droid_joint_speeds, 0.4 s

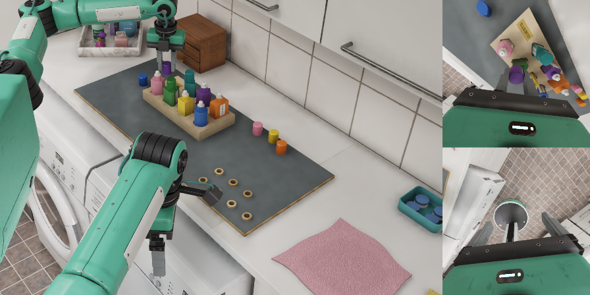R joints 112 45 -89 117 -69 98 -106, 471 -172 306, 0 0 -100, 0 -100 0, 110. L joints 107 101 -99 98 -92 97 -98, 386 683 164, 0 0 -100, 100 -9 0, 30. Torso joints 688. Base. Camera 572 -866 1101, 0 78 -63, 100 3 3

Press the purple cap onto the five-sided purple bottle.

[0.01, 0.00, 0.00, 0.00, 0.01, 0.00, 0.00, 0.00, -0.14, -0.53, 0.03, -0.40, 0.10, -0.12, 0.13, 1.00, -0.002, 0.000, 0.000, 0.000]
